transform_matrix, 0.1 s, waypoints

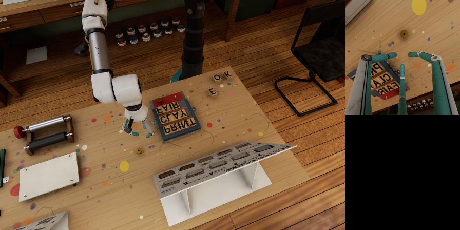R 203 -784 53, 0 2 -100, -99 15 0, 37, tips 0 -25 199, 21 13 199, -22 13 199. Base. Camera 559 -1060 839, -32 44 -84, 83 55 -3
matrix: -0.155 -0.988 0.003 0.203 -0.988 0.155 0.023 -0.784 -0.023 0.001 -1.000 0.053; gripper: 0.037; thumb: 0.000 -0.025 0.199; index: 0.021 0.013 0.199; middle: -0.022 0.013 0.199
base: 0.000 0.000 0.000

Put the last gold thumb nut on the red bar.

matrix: 0.325 -0.946 -0.002 0.221 -0.946 -0.325 0.004 -0.849 -0.005 0.001 -1.000 0.045
